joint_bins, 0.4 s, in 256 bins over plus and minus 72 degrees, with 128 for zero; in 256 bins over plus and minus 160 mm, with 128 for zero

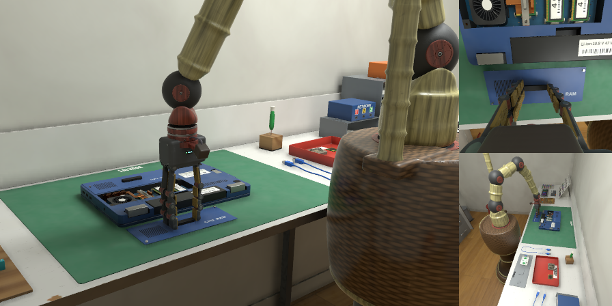R joints -54 19 45 90 0 26 56, 332 412 26, -1 -1 -100, -4 -100 1, 54. Torso joints 263. Base. Camera -498 965 448, 74 -61 -27, -63 -78 2

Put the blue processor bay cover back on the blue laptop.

128 122 126 131 128 133 128 78 128 128 128 128
